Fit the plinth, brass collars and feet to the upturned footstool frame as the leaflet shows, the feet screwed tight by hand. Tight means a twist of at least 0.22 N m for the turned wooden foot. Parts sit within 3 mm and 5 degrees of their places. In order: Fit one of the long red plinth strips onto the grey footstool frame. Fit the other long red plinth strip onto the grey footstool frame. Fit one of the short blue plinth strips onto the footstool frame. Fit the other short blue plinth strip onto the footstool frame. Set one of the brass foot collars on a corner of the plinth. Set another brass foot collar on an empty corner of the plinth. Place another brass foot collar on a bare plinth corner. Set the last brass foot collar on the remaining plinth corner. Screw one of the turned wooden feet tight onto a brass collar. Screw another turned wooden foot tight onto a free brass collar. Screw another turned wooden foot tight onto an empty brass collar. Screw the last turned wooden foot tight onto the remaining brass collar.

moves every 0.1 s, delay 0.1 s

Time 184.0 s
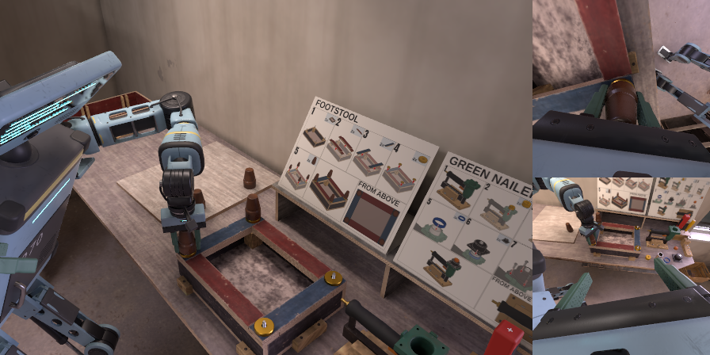C533 R404616375564556553575472440110e350650308 L443702474499600501400499499047e433634549

L500500501500552500500
L500500501500552500500e500499499
L500500501500552500500
L500500501500552500500
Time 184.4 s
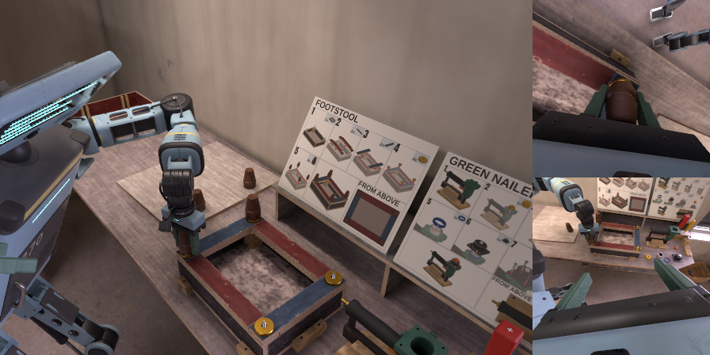C533 R404616375564556553575472440110e350650308 L443702475499600501428499570047e433635549

L500500501500552500500
L500500501500553500500e500499499
L500500501500549500500
L500500501500531500500
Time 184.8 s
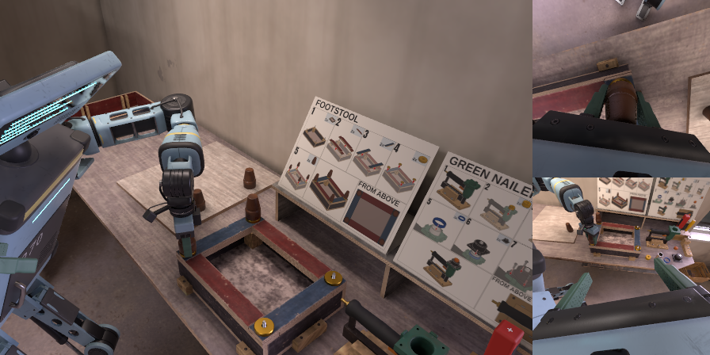C533 R404616375564556553575472440110e350650308 L443702475499600501498499600047e433635549

hold
hold
hold
L500500500500522500500
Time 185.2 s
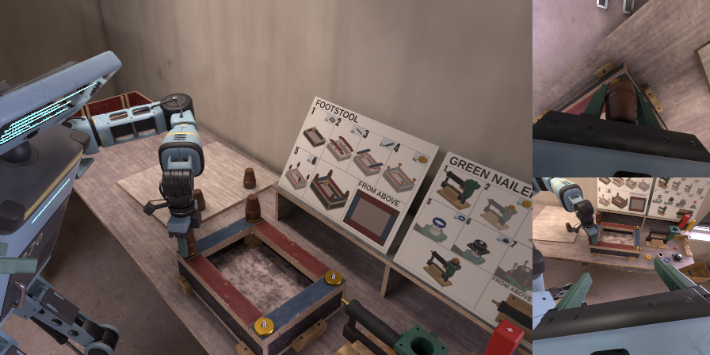C533 R404616375564556553575472440110e350650308 L443702475499600501515499599047e433635549

L500500500500540500500
L500500500500531500500
L500500500500513500500
hold
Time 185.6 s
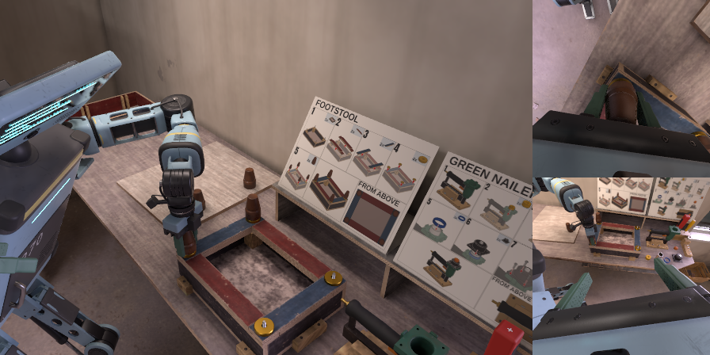C533 R404616375564556553575472440110e350650308 L443702475499600501550500587047e433636549

hold
L500500500500502500517
hold
hold
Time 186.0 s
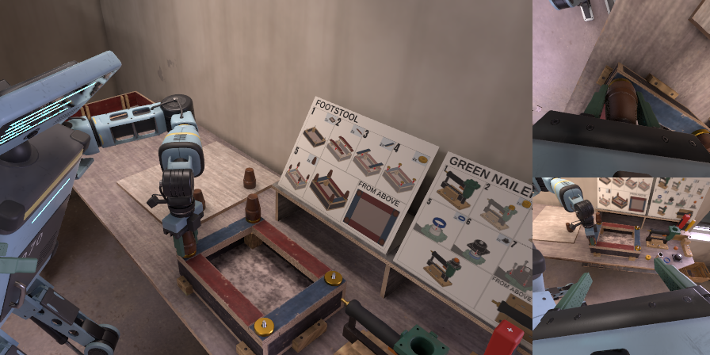C533 R404616375564556553575472440110e350650308 L443702475499600501551500586056e433636549

hold
L500498500
L499489502500499500500
L498477503500496500500
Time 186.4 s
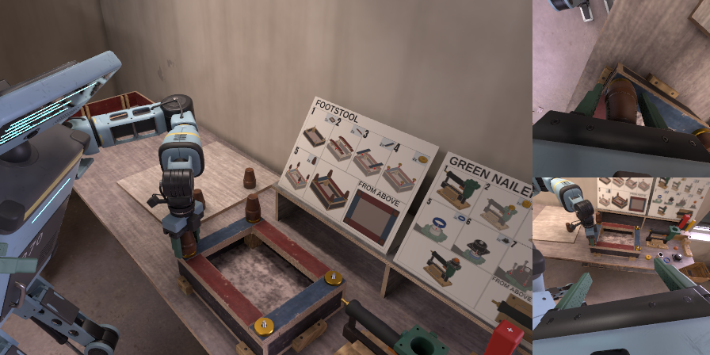C533 R404616375564556553575472440110e350650308 L443702475499600501552500586064e433635550

L498464505500493500500e495480505
L497457509500489501500e492475509
L495456519500479501500e486476517
L494462529500467501500e480479527
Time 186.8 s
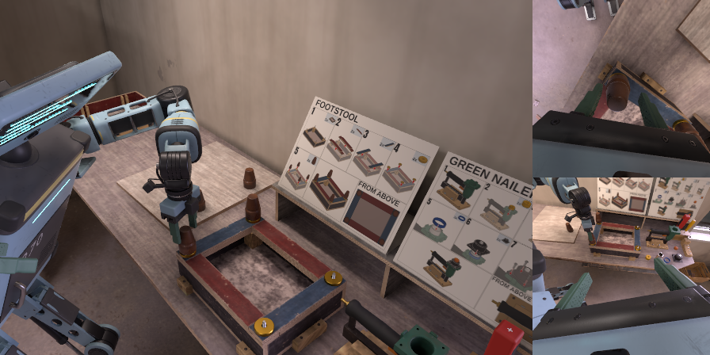C533 R404616375564556553575472440110e350650308 L442686478499600501539500592064e429626555

L494477537500458501500
L494491541500454501500
L494498543500452501500
L495499542500452501500e469502535
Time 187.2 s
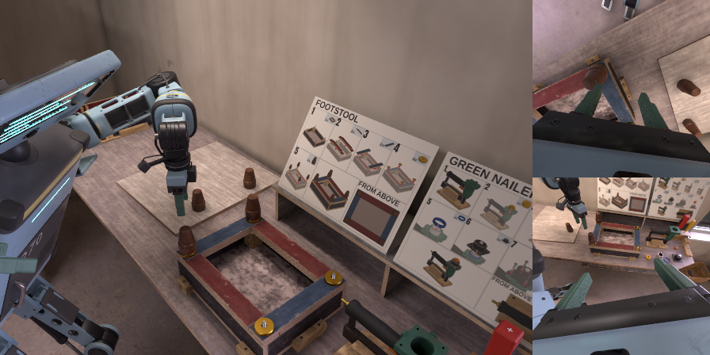C533 R404616375564556553575472440110e350650308 L440677494498600500478500597064e418624570

L494500542500452501500e467504533
L494500542500452501500e465506532
L494500543500452501500e465509528
L493500542500452501500e462510528
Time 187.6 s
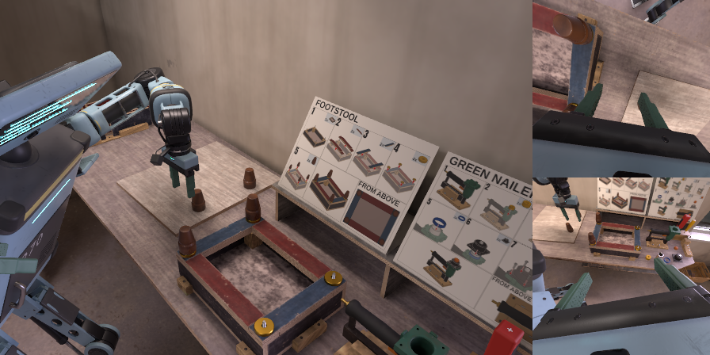C533 R404616375564556553575472440110e350650308 L438677512498600498419500558064e403626584

L488501542500452501500
L483500541501452501500
L478500540501452501500
L474499539500452501500
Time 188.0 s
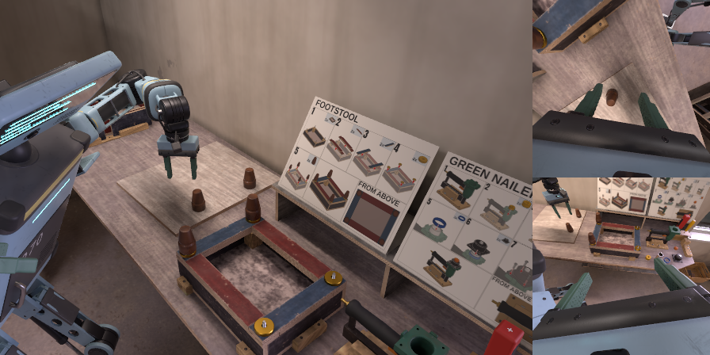C533 R404616375564556553575472440110e350650308 L432678530499600497400498490064e385633595

L469499539500451501500
L466500538501451501500
L465501538501452501500
L464500538500452501500
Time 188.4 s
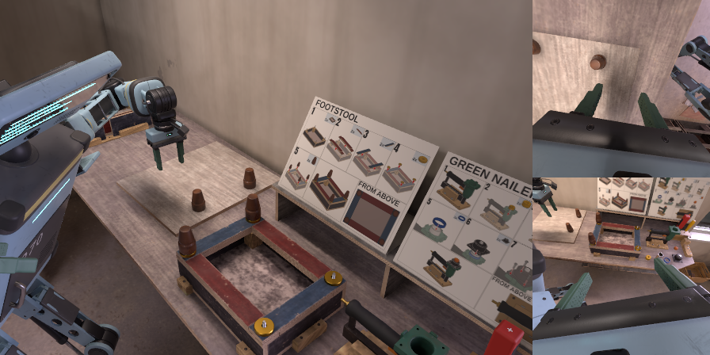C533 R404616375564556553575472440110e350650308 L419677547500600497432498426064e362644600

L464500538500452502500
L464501538500452502500e440506493
Re501500500 L465505538500452502500e434486487
L466509539501453502500e434469481
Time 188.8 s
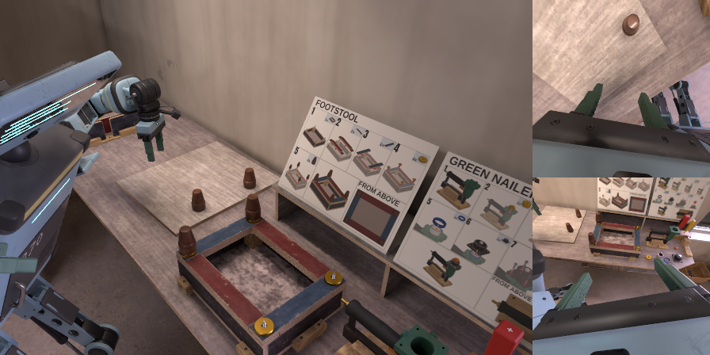C533 R404616375564556553575472440110e350650308 L404678563501600497498497400064e335647597

L470518538501455501500e442472477
L474527536501457501500e454485478
L480535531501464501500e470498484
L485536525501471501500
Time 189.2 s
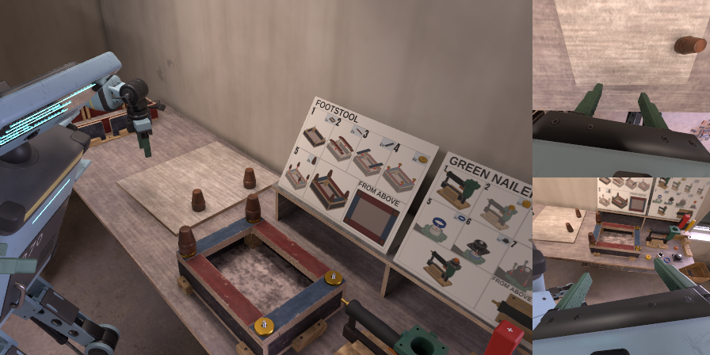C533 R404616375564556553575472440110e350650308 L392687579500600498560498420064e315640589

L490530519501478501500
L493521513500485500500
L497510506500493500500
L499503502501498500500
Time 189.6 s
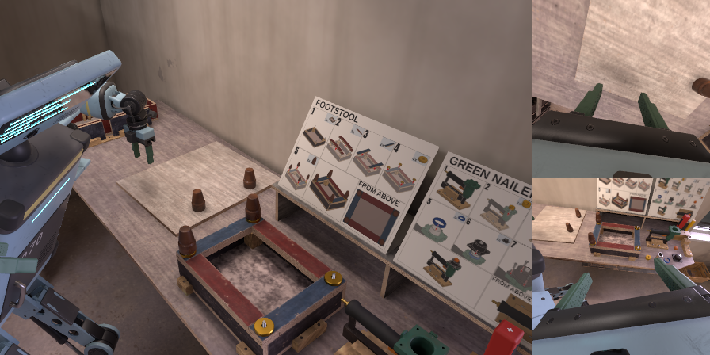C533 R404616375564556553575472440110e351650308 L388699586500600498581499441064e311640587

hold
hold
B501499500
B506496500
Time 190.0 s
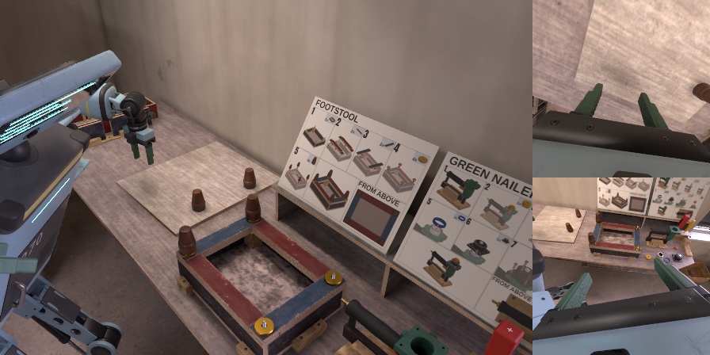C533 R404616375564556553575472440110e351650308 L388699586500600499581500441064e311639587

B516491500
B528485499
L503500498 B538479499
B546474499
